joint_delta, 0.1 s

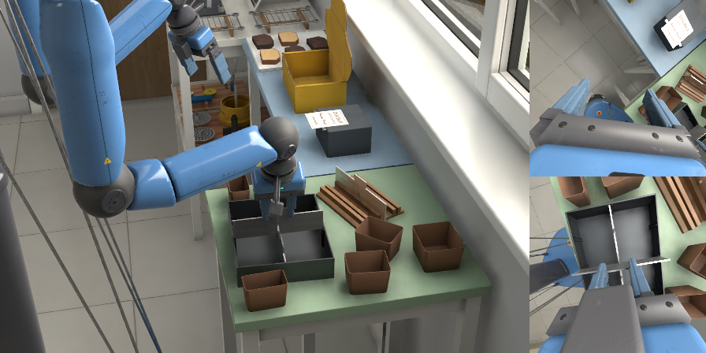R joints -4 -8 103 19 -86 -68, 417 -119 886, 13 33 -94, 95 -30 3, 39. L joints 12 -7 125 0 -97 -166, 439 291 1006, 34 7 -94, 42 -90 8, 94. Torso joints 803. Base. Camera -137 -1320 1816, 34 77 -54, 91 -42 -3

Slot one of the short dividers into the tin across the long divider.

R503509464505516491491 L501501499500500500500 B500500500
